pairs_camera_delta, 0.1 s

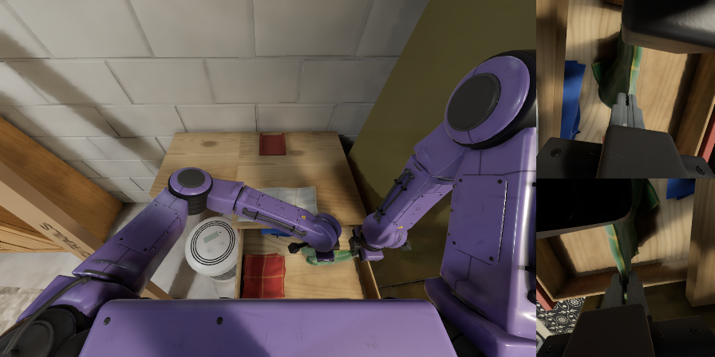R 303 251 616, 7 58 81, 0 -81 59, 10. L 190 251 616, 26 56 79, 0 81 -58, 2. Base. Head 0 54. Camera 1531, 0 -58 -81

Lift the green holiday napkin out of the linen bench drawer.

R: position x=+10 y=-37 z=+0 rotation rx=+1.0 ry=+0.8 rz=-0.6 grip=-4 | L: position x=+10 y=-37 z=+0 rotation rx=+1.0 ry=+0.4 rz=-0.3 grip=-1 | head pan=+0.0 tilt=-0.1
